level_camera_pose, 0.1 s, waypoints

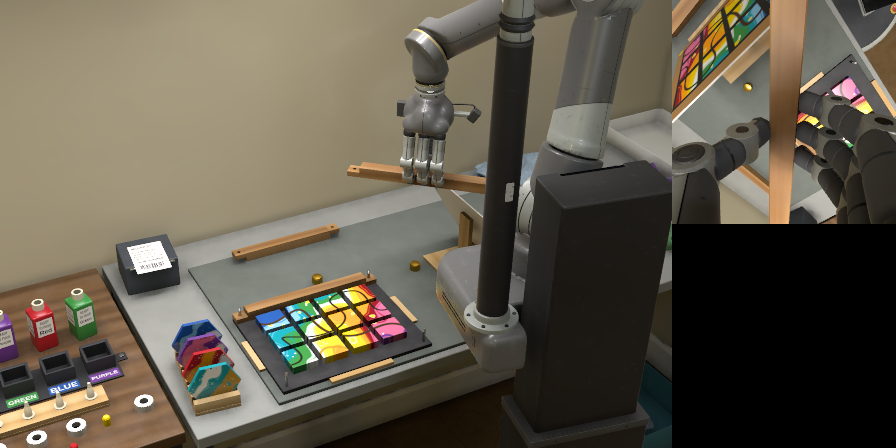R 180 1040 1892, 1 100 0, -30 1 -96, 21, tips 0 -24 176, 30 20 178, 0 20 178, -30 20 178. Base. Camera 1363, 0 52 85, 100 1 0
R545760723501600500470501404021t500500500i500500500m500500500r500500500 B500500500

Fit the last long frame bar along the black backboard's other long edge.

R539761717500600499480499402006t500519493i500489496m500491497r500490497 B501500500
